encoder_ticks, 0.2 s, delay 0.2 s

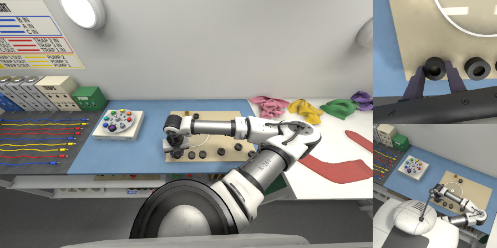R joints 64 93 -100 142 -96 82 -112, 535 34 26, -1 0 -100, 17 -98 0, 36. Torso joints 634. Base. Head -2 50. Camera 247 -3 601, 64 -2 -76, -3 -100 0
2772,3105,909,3662,957,2976,778,36,634,0,0,2048,2026,2615

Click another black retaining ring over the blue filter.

2685,3127,980,3623,1031,3003,822,23,634,0,0,2048,2027,2615
